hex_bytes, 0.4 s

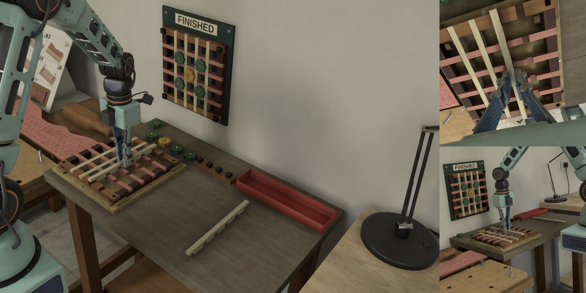R -232 676 953, 0 100 0, 78 0 -63, 11. Base. Camera 725, 3 55 84, 100 -5 0

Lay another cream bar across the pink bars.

7FE80086E800800800F4B800800800
